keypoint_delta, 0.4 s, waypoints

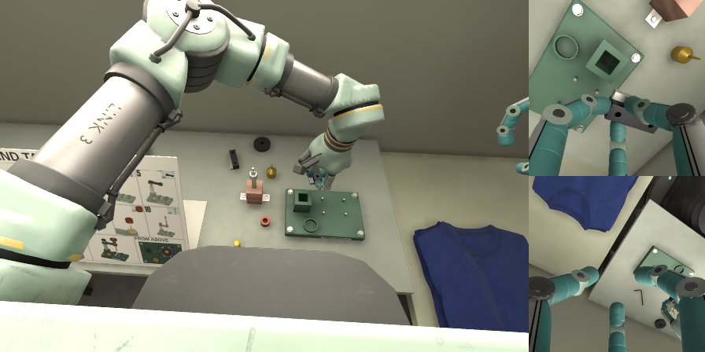R 407 299 242, 0 100 0, -100 0 5, 45, tips 0 -30 147, 26 15 146, -26 15 146. L 133 519 345, -8 99 9, -89 -11 43, 18, tips 0 18 146, 14 -7 145, -16 -8 146. Base. Head 3 56. Camera 648, 0 83 56, 100 0 0

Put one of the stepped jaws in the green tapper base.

R500500500504500500495500501t500500500i501500500m500500500 L543554445516501501487498508t499482490i485509491m521515486 B500500500
